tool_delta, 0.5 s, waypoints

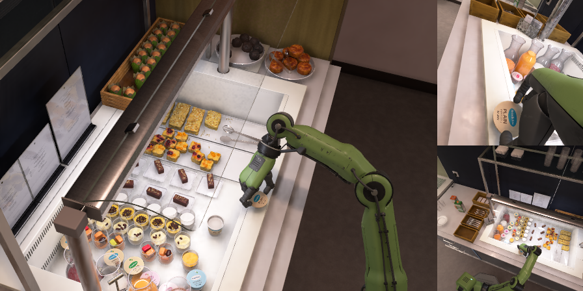R 161 1082 798, 12 98 -13, -74 0 -67, 31, tips 16 15 108, 16 79 109, 6 45 64, -10 42 58. Camera 1283, 4 73 68, 100 -5 0

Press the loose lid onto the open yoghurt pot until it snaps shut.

R458523488492504540485t500503500i500495500m500500500r500499501
